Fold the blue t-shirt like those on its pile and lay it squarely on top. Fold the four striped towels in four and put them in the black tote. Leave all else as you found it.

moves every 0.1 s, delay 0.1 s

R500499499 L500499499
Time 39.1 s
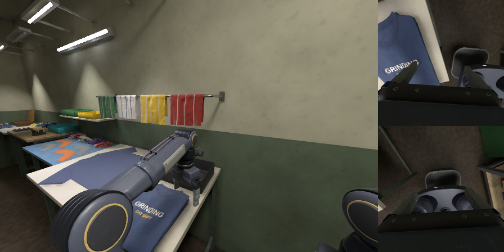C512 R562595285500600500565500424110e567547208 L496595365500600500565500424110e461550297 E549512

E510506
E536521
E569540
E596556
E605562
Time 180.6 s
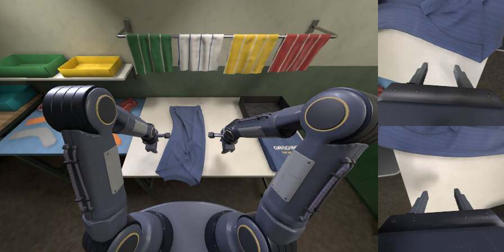C549 R547661352500596526500474596060e568543293 L451669357500597526501526403060e448546301 E500549

B458513500
B465512500
B474509500
B483505500
B493502500
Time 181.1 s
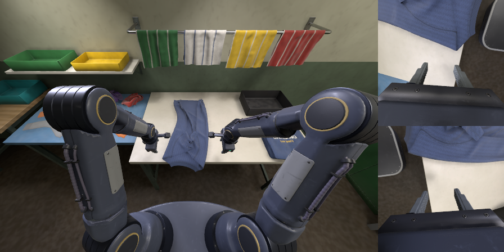C549 R547661353500596526500474596060e568544293 L451669358500597526501526403060e448546301 E500549

hold
hold
hold
hold
hold
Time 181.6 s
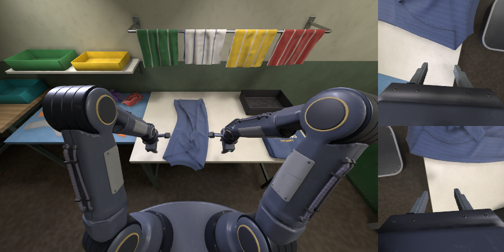C549 R546661352500597526500474597060e567543292 L451669357500597526501526403060e447546300 E500549

hold
B499500500
B492500500
B477500500
B462500500
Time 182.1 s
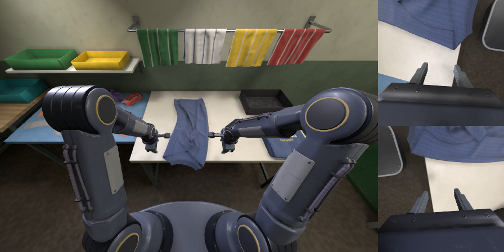C549 R546662351500597526500474597060e568543290 L451670356500597525501525403060e447546298 E500549

B453500500
B452500500
B458500500
B472500500
B489500500
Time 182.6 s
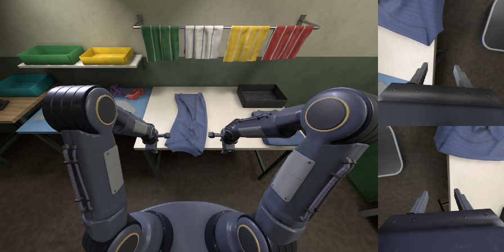C549 R546661353500596526500474596060e567544294 L451669358500596526500526404060e447546302 E500549

hold
hold
hold
hold
R496504495504501500503 L499501496503500500503
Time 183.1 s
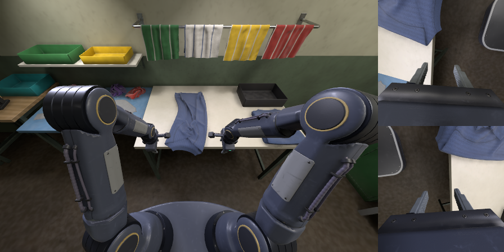C549 R546661352500597526500474597060e567543292 L451669357500597526501526403060e447546300 E500549

R493511494507501499507 L498505495506501500506
R491512493508501499500 L498506493507501500500
R490511494508501500500 L498505493507500500500
R490513492506501500500 L498504493507500500500
R490513492506502500504 L498505494507501500505
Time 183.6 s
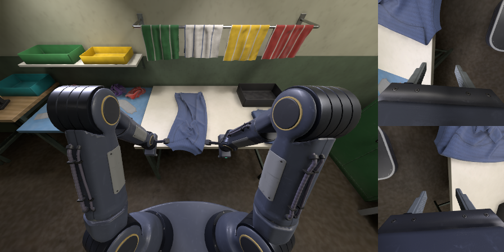C549 R542668349501592538501462592067e545542294 L450672354500593537500537407066e450546300 E500549

R489513493509502500500 L499506493508501500500
R488512496511502499500 L498508491510501499500
R487514497513502499504e412547491 L499509489511501499504
R485518498514502499500e424556489 L500510488512501500500
R486518498514502499500e435558486 L500509488512501500500e510517521
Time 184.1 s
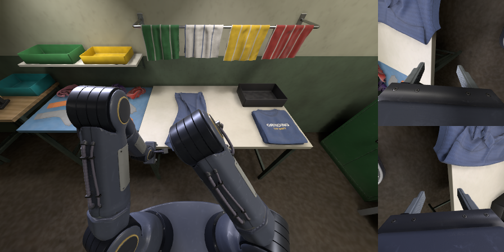C549 R535676347504583556505444583075e495563290 L450677350502584554498554416075e455550306 E500549

R492510498e464536490 L500505493507501500500e490510515
R498502499503501500500e489512497 Le474503505
R501500499 L501499500e468500500
Le467501499
Le468502499
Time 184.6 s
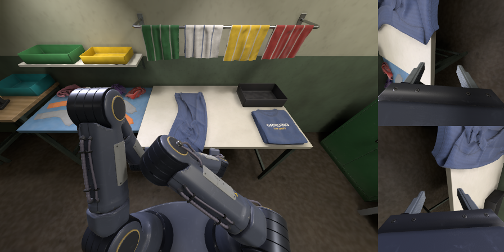C549 R533679347505578562506437578075e486573287 L450678348502581559498559419075e444553309 E500549

Le468504499
Le469505499
Le469507499
Le470508498
Re504497502 L500500499e473509498
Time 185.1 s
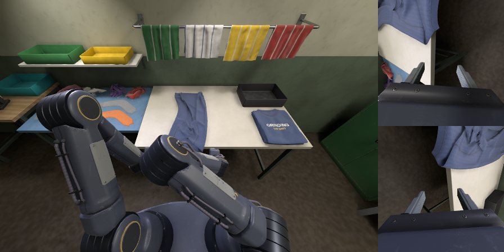C549 R533679347505578562506437578075e486573288 L450678348502581559498559419075e427556308 E500549

Re512489507 Le485505499
Re520483512
Re523482514
Re524483514
R498501500501500500505e515492511 L500501497501500500505
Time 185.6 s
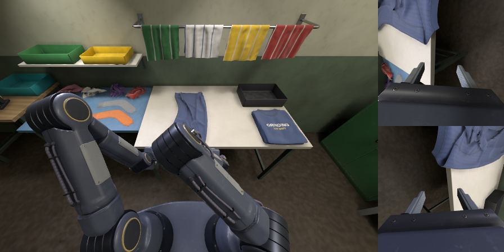C549 R533679347505578562506437578075e495565293 L450678348502581559498559419075e423557308 E500549

R491510500507501500500e484520501 L500506493506500501500
R484518500512502499500 L501510488511501500500
R480522501513502499500 L502513484512501499500
R479521503512502499500 L503512484511500499500
R480522505511503499500 L505514484511500500500e495554532
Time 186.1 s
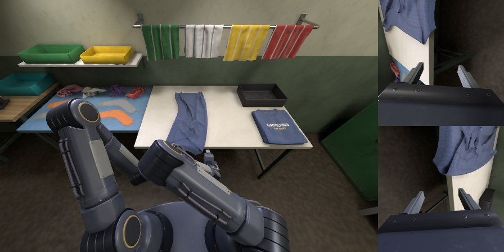C549 R525688348508565575507424565080e478586286 L450684342503570571498571430080e419573320 E500549

R481521508510503499500e476543476 L507514485511500500500e496562530
R501499499500500500500e500500500 L501499499500500500500
Re509482509
R507494496
hold
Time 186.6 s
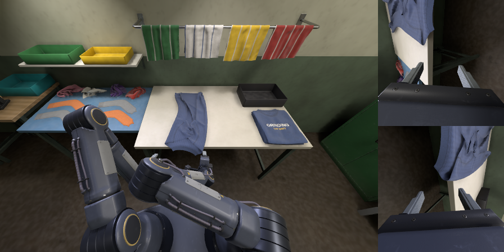C549 R522690349509562578507422562080e474591283 L451685340503567574497574433080e418579323 E500549

hold
hold
B495500500
B482500500
B467500500
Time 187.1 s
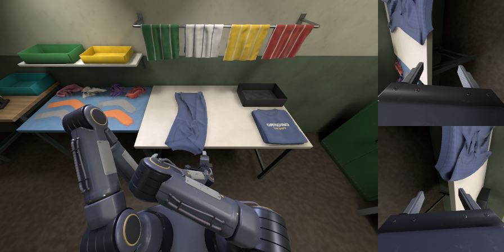C549 R522691348509563577507422562080e475591281 L451686340503567574497574433080e418579321 E500549

B456500500
B453500500
B459500500
B471500500
hold
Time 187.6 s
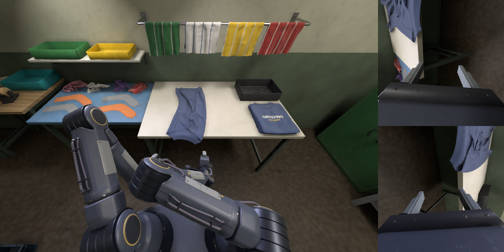C549 R522690350509562578507422562080e475591285 L451685341503567574497574433080e418579324 E500549

hold
hold
hold
hold
hold
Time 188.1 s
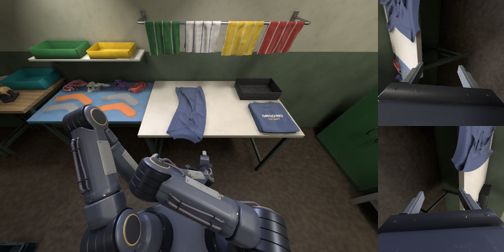C549 R522690349509562578507422562080e475591283 L451685341503567574497574433080e418579323 E500549

R500502499
R499506498499499500500e504500509
R497511497497498500500e510497519
R494515496496497501500e515495527
R492519496496496502500e519495534
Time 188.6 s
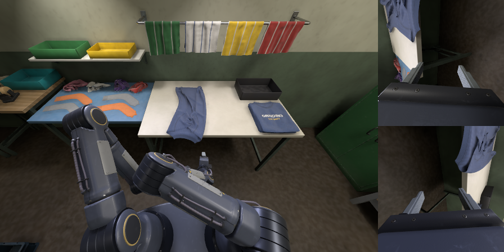C549 R520695348507565576506424565080e478590290 L451685341503567574497574433080e418579323 E500549

R490519497496496502500e525496539
R487518499497496502500e531495543
R486514502499496503500e537496544
R487509506501497503500e543498544
R488503512503498503500e548498543
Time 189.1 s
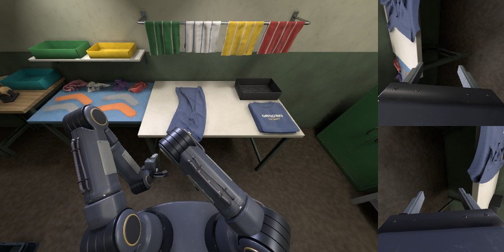C549 R513704349499568574504426568080e495588312 L451685340503567574497574433080e418579323 E500549

R491497517504500502500e552499540
R497493521505502501500e553500534
R502489524506503500500e552502528
R508485526506505498500e550502522
R511484525506505497500e546502517
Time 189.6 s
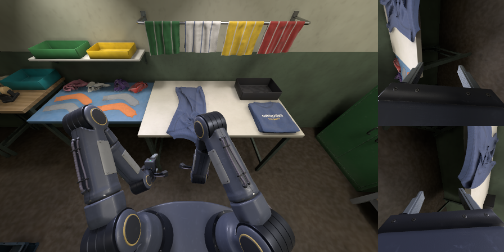C549 R512700361503561580507421560080e523588329 L451685340503567574497574433080e418579323 E500549

R513485522505505497500e541504513
R513488517504504498500e531503508
R511490513503504498500e523503505
R507494507502502499500e514502503
Re505501501
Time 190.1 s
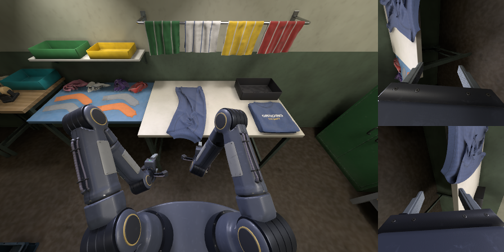C549 R518694370512555583508416554080e538589333 L451685340503567574497574433080e418579322 E500549

R501499499
hold
hold
R500500502501500500500 L502501505501500500500
R501501505 L503502511502500500500
R501501509502501499500 L505503517504500500500
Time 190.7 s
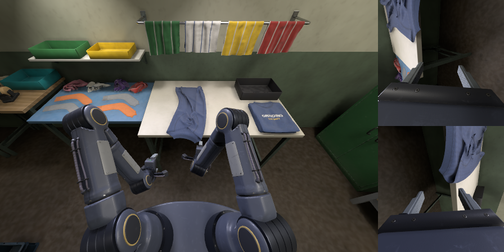C549 R518694371512554583508416554080e538590333 L451686342503566575497575434080e418580323 E500549

R502501513 L506504522505500500500
R502502515502500500500e505508503 L507505523505500500500
R503502517503500500500e505507503 L507505523505500500500
R503501519e503506502 L508505521505499500500
R502500521501500500500 L509505520506499500500
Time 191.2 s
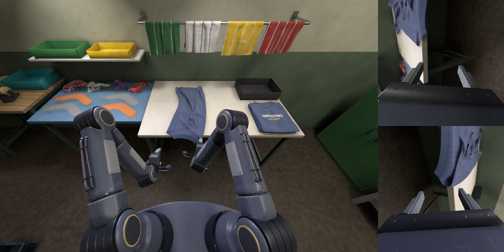C549 R519695379513551585507414550080e539592334 L454689354503560580498580440080e422585327 E500549

R503500523501500500500 L509505519506499500500
R503501523 L509506516505498500500e506516508
R503500521 L508505513505498500500
R503500517 L506503510504499500500
R503499512 L505502506
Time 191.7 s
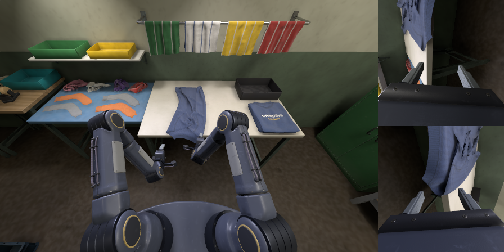C549 R520696391513550586507413549080e541594334 L459692363501552586499586448080e426593331 E500549

R502499508 L504501503501499500500
R501499504 L502500501
L501499500501500500500
L500499500
hold
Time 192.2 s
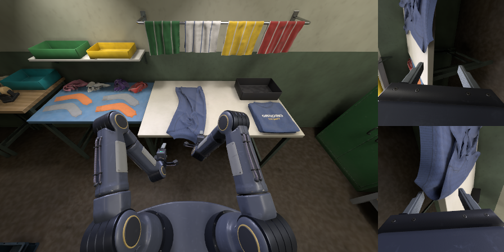C549 R521696394513550586507413549080e541594335 L460693365500550587500587450080e427595332 E500549

R500499499500500500497
R501497501501500500500
R501495504
R501493507502499500500
R501491508503499500500
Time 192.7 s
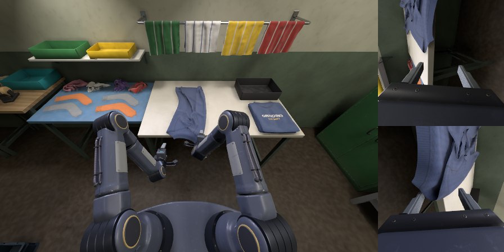C549 R521694396512549587507413548077e541593334 L460693365500550587500587450080e427594332 E500549

R502493506502500500497
R501496503
R500498501500500500497
hold
R500499499500500500497
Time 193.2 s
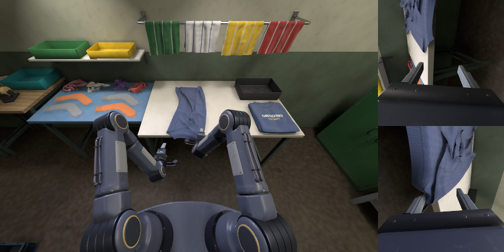C549 R521693398512547587507412547071e541593334 L460693365500550587500587450080e427594332 E500549

hold
R500499499501500500497
hold
R501500499500500500497
hold
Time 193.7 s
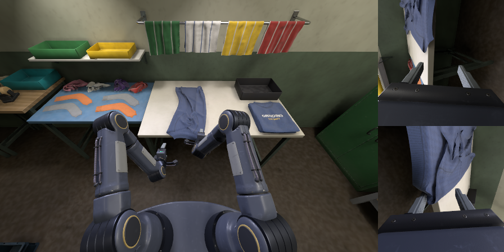C549 R521693398512547588507412546062e541593334 L460693365500550587500587450080e427594332 E500549

R501499499500500500497
hold
R500499499500500500497
hold
R500499500500500500497
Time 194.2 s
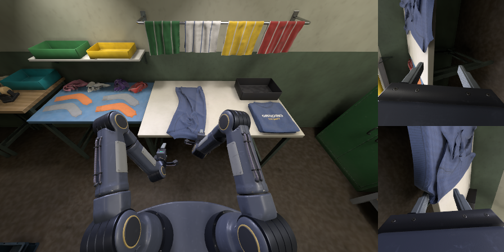C549 R521693398512547587507412546056e541593334 L460693365500550587500587450080e427594332 E500549

hold
R500499499500500500497
hold
R500499499500500500497
hold
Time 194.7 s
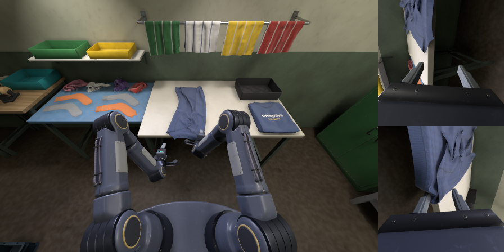C549 R521693398512547587506412547047e541593334 L460693365500550587500587450080e427594332 E500549

R501499499500500500497
hold
R501499499500500500497
hold
R500500499501500500497
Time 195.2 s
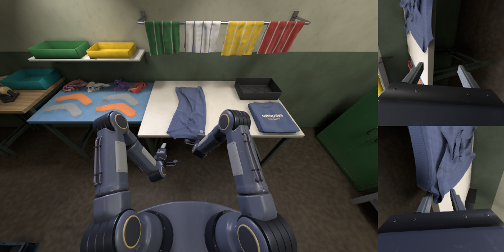C549 R521692398513547587506412547041e541592334 L460693365500550587500587450080e427594332 E500549

hold
R500499499500500500500
hold
R500499499500500500497
hold
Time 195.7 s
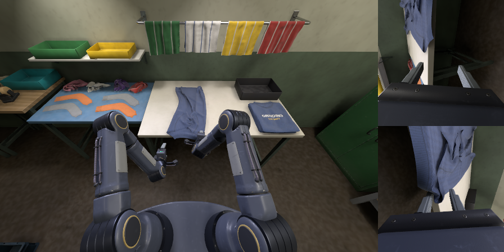C549 R521693398513547587506412546035e541593334 L460693365500550587500587450080e427594332 E500549

R501499500500500500497
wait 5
R500499499500500500496
hold
R500499499500500500496
hold
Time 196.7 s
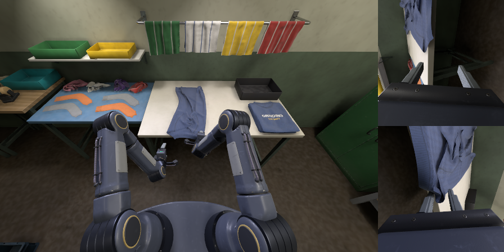C549 R521692398513547587506412547030e541592334 L460693365500550587500587450080e427594332 E500549

R500500499500500500496
R500500499500500500496
hold
R501499499501500500496
hold
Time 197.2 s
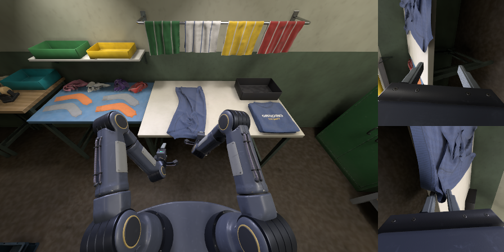C549 R521693398513547588506412546020e541593334 L460693365500550587500587450080e427594332 E500549

R500499499500500500496
R500499499
R500499499500500501496
hold
R501499499500500500497
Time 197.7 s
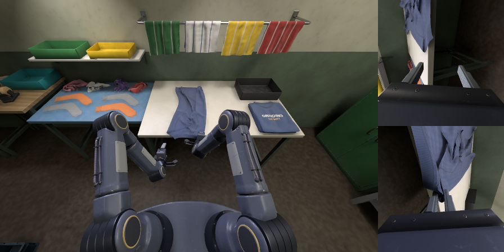C549 R521693398512547587507412546012e541593334 L460693365500550587500587450080e427594332 E500549

hold
R500499499500500500497
Re503502501
R500499500500500500497
hold
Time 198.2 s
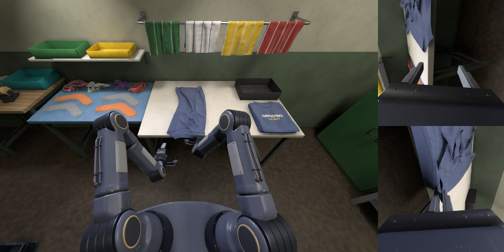C549 R521693398512547587507412547004e542593334 L460693365500550587500587450080e427595332 E500549

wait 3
R500499499500500500505
hold
R501499498
R504499496501499500500
R506499493
R508500491501498500500
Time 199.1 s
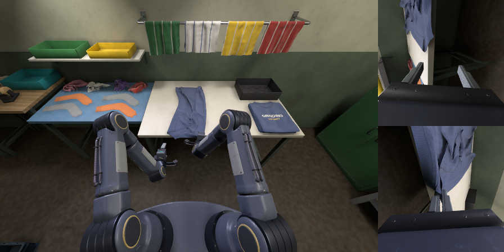C549 R522693397512546588506411546004e543593334 L460693365500550587500587450080e427595332 E500549

R510500489500497500500
R511500488501497500500
R511499489501498500500
R511499489501498500500
R511500488501497500500
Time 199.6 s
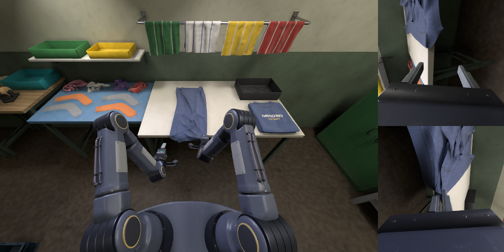C549 R527693392508545589504411545004e547592334 L460693365500550587500587450080e427595332 E500549

R510500488501497500500
R510499488501497500500
R511499488e512501500
R511500489500498500500
R509500490501497500500
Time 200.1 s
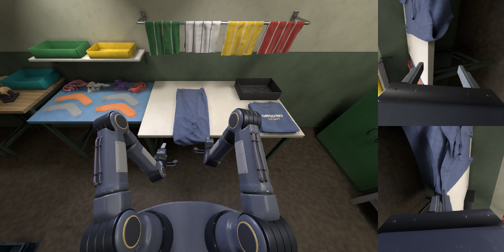C549 R533693386504544590502410544004e553591334 L460693365500550587500587450080e427595332 E500549

R507500491
R505499494500499500500
R504499496500499500500
hold
hold
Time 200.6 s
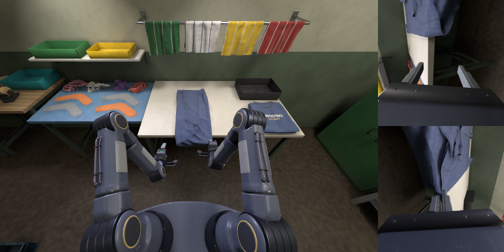C549 R536693383500544590501410544004e555592334 L460693365500550587500587450080e427594332 E500549

hold
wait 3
L506502499502500500503
L513506500504500500509
L519509501506500500500
L523511501509500500517
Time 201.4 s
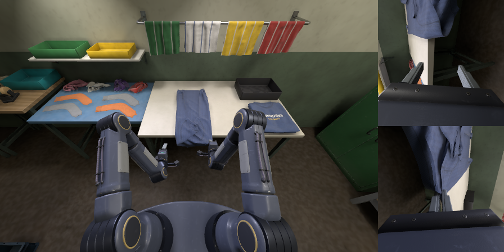C549 R536693383501544590501410544004e555592334 L463694365500547588500588453083e431601335 E500549

L525511502510501499500e520538508
L524510504510501499503
L522510508509500500500
L520510513508500500500
L514507519506500500500
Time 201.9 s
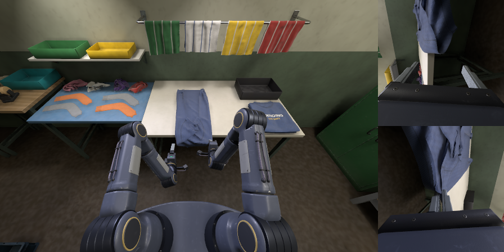C549 R536692383501544590501410544004e555591334 L476700369501531595500595469100e442617338 E500549

L509504523504500500500
Re500501501 L505501526e500500500
L502500526
L500499523
L500498519
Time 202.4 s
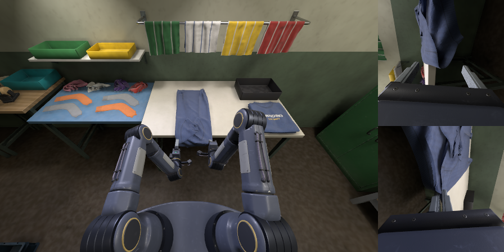C549 R536693383500544590501410544004e555592334 L479703382500526597500597474100e444618338 E500549

L499498515
L499499510
L500499505
hold
hold
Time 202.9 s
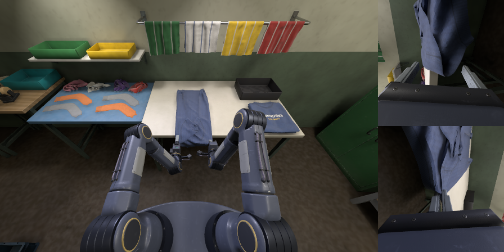C549 R536693383501544590501410544004e555592334 L479702389501526597500597474100e444617338 E500549

hold
L499498499500500500488
L498497499499500500467
L498495499
L498494499498500500460
L498493499497500500460
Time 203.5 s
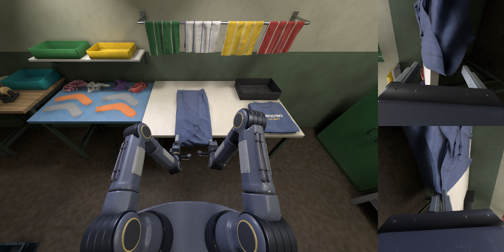C549 R536693383501544590501410544004e555592334 L479701389501527596500596473092e443614338 E500549

L499493499497500500460
L500493499497500500462
L499494500497500500469
L499495500
L500496499499500500500
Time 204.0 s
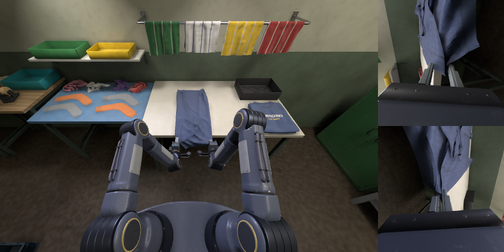C549 R536693383500544590501410544004e555592334 L478698389501533594500594467025e442609337 E500549

L500498499499500500500
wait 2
L500499499
hold
L500499499500500500496
hold
L500499499500500500496
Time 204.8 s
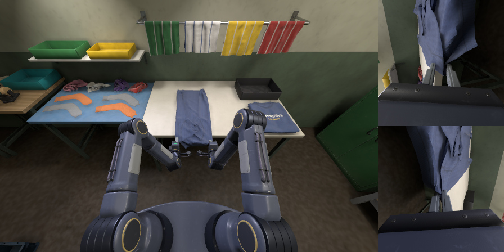C549 R536693383501544590501410544004e555592334 L478697389501534594500594466025e441608337 E500549

hold
L500499500500500500496
hold
L500499499
hold
